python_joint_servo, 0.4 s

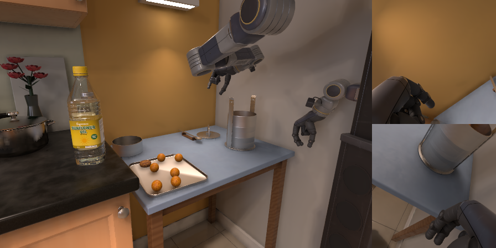R joints -24 -31 -6 125 -10 -67 15, 258 -105 107, -16 -5 -99, 95 26 -17, 25, tips 15 26 124, 23 67 125, 6 67 125, -10 40 66, -21 39 59. L joints 17 69 -82 82 12 -115 80, 569 181 299, 3 43 -90, -76 -57 -30, 41, tips 15 -8 124, 15 -85 125, 6 -43 74, -10 -40 66, -22 -39 59. Torso joints 696. Base. Camera -450 499 403, 95 -16 -26, -17 -99 0
right.servo_j([-0.419, -0.542, -0.103, 2.182, -0.175, -1.178, 0.254])
right.gripper.move(0.025)
right.move_thumb(0.015, 0.026, 0.124)
right.move_index(0.023, 0.067, 0.125)
right.move_middle(0.006, 0.067, 0.125)
right.move_ring(-0.010, 0.040, 0.066)
right.move_little(-0.021, 0.039, 0.059)
left.servo_j([0.295, 1.202, -1.428, 1.425, 0.205, -2.010, 1.393])
left.gripper.move(0.041)
left.move_thumb(0.015, -0.008, 0.124)
left.move_index(0.015, -0.085, 0.125)
left.move_middle(0.006, -0.043, 0.074)
left.move_ring(-0.010, -0.040, 0.066)
left.move_little(-0.022, -0.039, 0.059)
torso.move(0.696)
base.move(0.000, 0.000, 0.000)

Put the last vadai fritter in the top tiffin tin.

right.servo_j([-0.419, -0.540, -0.104, 2.182, -0.176, -1.180, 0.255])
right.move_index(0.023, 0.067, 0.126)
right.move_middle(0.006, 0.068, 0.125)
right.move_ring(-0.010, 0.041, 0.065)
left.servo_j([0.626, 1.114, -1.579, 1.637, 0.097, -1.993, 1.562])
left.move_ring(-0.010, -0.040, 0.065)
